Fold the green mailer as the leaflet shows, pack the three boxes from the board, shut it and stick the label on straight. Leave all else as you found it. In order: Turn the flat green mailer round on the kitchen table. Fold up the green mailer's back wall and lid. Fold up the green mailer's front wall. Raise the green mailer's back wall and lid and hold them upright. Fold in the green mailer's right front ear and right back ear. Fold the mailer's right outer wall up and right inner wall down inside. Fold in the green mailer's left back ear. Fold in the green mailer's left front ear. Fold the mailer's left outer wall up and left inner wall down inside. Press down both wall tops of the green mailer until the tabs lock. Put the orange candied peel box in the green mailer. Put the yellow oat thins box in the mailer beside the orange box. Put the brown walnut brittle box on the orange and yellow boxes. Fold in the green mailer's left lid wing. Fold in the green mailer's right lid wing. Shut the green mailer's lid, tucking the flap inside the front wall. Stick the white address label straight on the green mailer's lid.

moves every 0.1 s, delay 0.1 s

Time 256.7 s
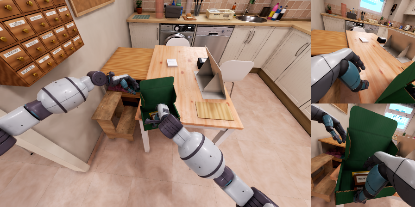C548 R504650361471592526521479596101t521496653i530618655m506618654e599642250 L466629403566574488485498401040t521472653i529412654m505411654e364587287 E504548

R500500523t500502500e497495517
R500500523e495496515
R500500522e494497514
R500499522t499502501e494496514
R499500522e494496514
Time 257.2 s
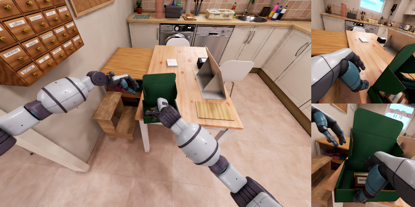C548 R504650374471592526521480596100t522497653i530618655m506618654e596640258 L466629403566574488485498401040t521472653i529412654m505411654e364587287 E504548

R499499523e494496515
R500500523e494496514
R500500523t500502500e494495514
R500500522e494495514
R499500520e494496512
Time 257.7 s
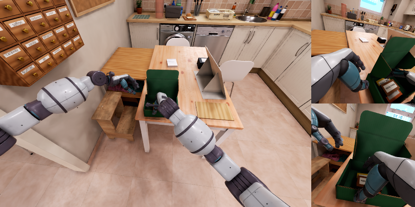C548 R503650386471592526521480596099t521498653i530618655m506618654e592637267 L466629403566574488485498401040t521472653i529412654m505411654e364587287 E504548

R500500513e496497507
Re499499502
hold
hold
R498495495501498500500 L505503489499496506500
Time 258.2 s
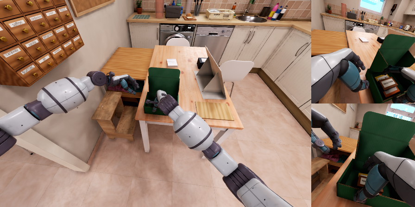C548 R503650389471592526521479596099t521499653i530618655m506618654e591637269 L466629403566574488485498401040t521472653i529412654m505411654e364587287 E504548

R497490491501495499500t500499500 L510506479499492512500
R498485489501494498500 L513506475500491514500
R499480490501495497500 L513507477500492512500
R499468493501498496500e505490513 L515509485500494508500
R500455496501500494500e501486522 L515510493500497504500
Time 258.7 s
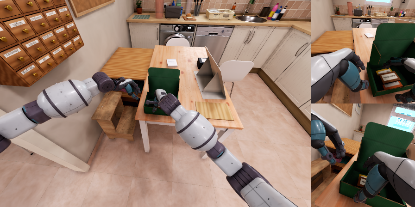C548 R502639385473593526513476596100t521498653i530618655m506618654e595634271 L472634393551586496500496400040t521472653i529412654m505411654e363586286 E504548

R501447497501501492500e497484528 L515510496
R501444498501502491500e493481532 L516510497
R501442501501502492500e491478535 L515509498
R501442504501502492500e489474537 L512508498
R502443508501502492500e488471539 L510509498
